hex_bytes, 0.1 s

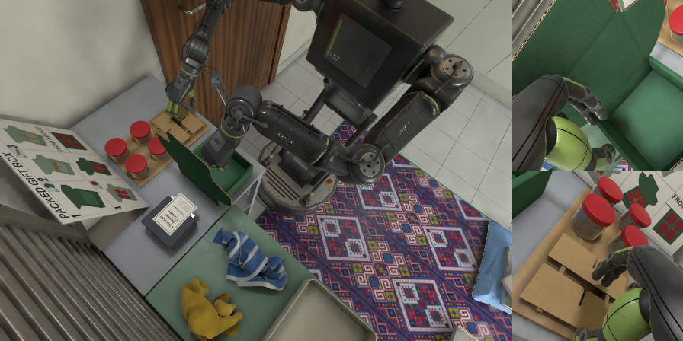R -189 808 584, -2 100 -3, -66 -4 -75, 61, tips 15 9 124, 24 85 125, 6 85 125, -10 40 66, -21 39 60. L -31 657 324, 21 97 14, 80 -25 55, 30, tips 15 -24 124, 24 -69 125, 7 -70 125, -10 -40 66, -21 -39 60. Base. Camera 872, 9 91 40, 100 -10 0

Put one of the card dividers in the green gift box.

7FB7DB8388077FA8035E7800800800800800800800800800800800800800800800805803800800800800B00800800800800800800800800800800800800800800800800800800
